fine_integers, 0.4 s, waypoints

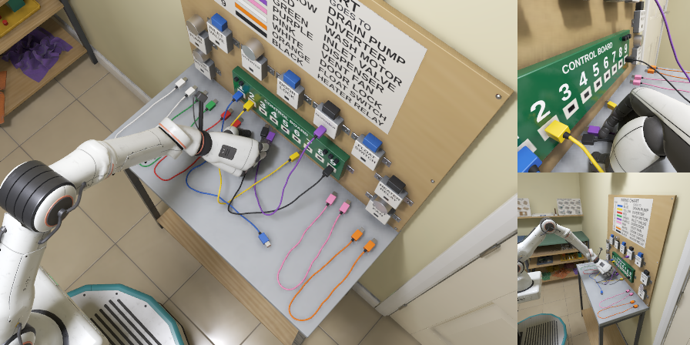R 819 17 26, 60 18 -78, 25 -97 -3, 15, tips 21 41 177, 23 92 178, 8 62 105, -14 57 93, -30 56 84. Base. Camera 362 -459 1368, 27 27 -92, 69 -72 -1
81933,1690,2586,-28403,-3500,-9900,1485,2124,4099,17651,2277,9208,17839,774,6220,10516,-1380,5694,9336,-3009,5591,8416,0,0,0

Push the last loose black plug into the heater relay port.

83148,3192,2361,-28419,-3446,-9984,1533,2047,4082,17663,2065,9238,17821,910,6230,10535,-1390,5667,9290,-2981,5604,8317,-23,-1,-4
